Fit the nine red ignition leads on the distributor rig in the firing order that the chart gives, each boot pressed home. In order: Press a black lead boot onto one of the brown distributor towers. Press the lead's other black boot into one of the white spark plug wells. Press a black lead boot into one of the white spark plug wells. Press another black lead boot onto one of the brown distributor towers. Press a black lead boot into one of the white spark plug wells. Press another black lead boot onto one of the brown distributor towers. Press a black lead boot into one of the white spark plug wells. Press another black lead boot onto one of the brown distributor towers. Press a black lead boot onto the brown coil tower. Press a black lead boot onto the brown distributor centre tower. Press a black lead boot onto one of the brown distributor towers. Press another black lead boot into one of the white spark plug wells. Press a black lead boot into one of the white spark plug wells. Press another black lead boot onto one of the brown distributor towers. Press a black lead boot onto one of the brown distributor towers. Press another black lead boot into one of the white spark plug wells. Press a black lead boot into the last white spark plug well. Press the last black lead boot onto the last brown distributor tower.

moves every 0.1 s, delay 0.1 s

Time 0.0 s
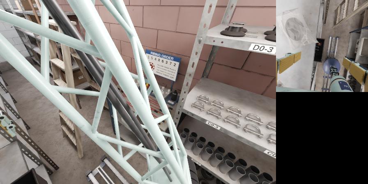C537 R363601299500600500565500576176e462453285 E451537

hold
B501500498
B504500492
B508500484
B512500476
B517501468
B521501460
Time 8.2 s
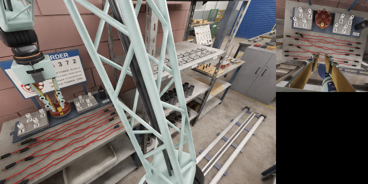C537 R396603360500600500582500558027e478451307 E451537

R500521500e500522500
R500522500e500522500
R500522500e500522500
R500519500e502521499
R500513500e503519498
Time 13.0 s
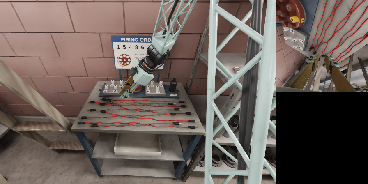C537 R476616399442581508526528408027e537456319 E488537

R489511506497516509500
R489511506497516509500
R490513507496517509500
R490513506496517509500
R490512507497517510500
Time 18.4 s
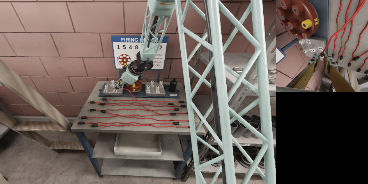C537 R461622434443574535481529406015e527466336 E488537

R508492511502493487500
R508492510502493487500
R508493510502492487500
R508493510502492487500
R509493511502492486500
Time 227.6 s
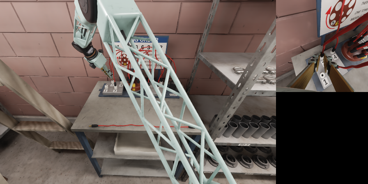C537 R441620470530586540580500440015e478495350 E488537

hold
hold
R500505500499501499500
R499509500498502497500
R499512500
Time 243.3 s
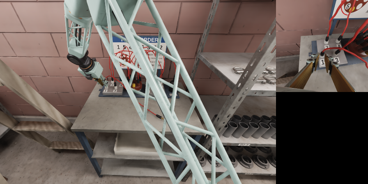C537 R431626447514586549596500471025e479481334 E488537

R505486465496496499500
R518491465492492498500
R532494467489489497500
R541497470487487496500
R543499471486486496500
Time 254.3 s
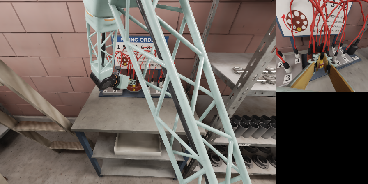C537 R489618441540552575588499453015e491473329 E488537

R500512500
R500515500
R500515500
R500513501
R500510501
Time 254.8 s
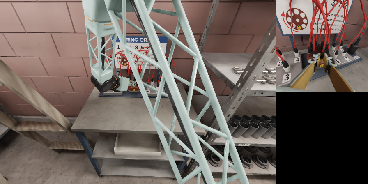C537 R489621441541550576588499453015e489475332 E488537

R500505501
R500499501
R500498500
hold
hold
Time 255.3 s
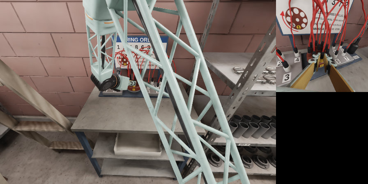C537 R489621441541553575588498453015e490474331 E488537

R500500500501500500510
hold
R499499499
R497497495
R494492488
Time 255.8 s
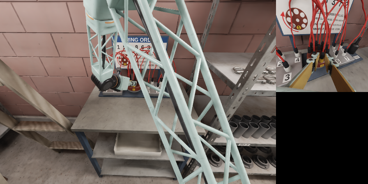C537 R489621441540552575588499453026e490474331 E488537

R491488481
R488485473
R487485468499500500509
R490488465498500500500
R495493466497499501530
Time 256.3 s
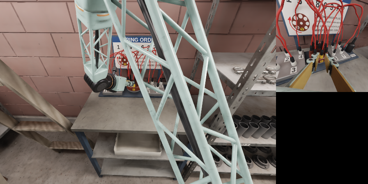C537 R484614430539552576589499454026e490468321 E488537

R498497473495498502500
R501499478494498503539
R502501483493497503500
R502501484492496503528
R502501486492496503500
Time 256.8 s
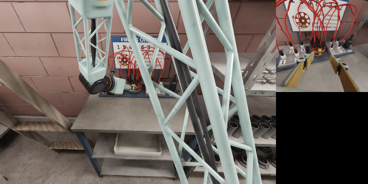C537 R483613416534559573591499458078e495461310 E488537

R501501488493497503513
R501501492495498503500
R501500495
hold
hold
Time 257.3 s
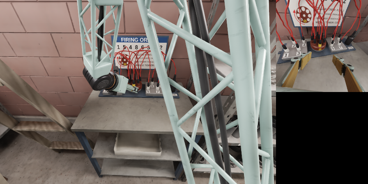C537 R484613411528566570593500463100e502457305 E488537

hold
hold
hold
hold
hold
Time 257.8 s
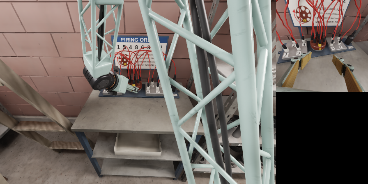C537 R484613411528567569593500463100e502457305 E488537

hold
hold
hold
hold
hold
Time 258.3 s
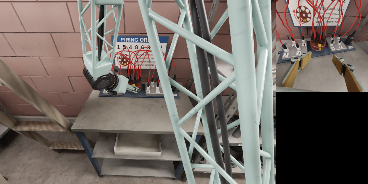C537 R484613411528567569593500463100e502457305 E488537

done
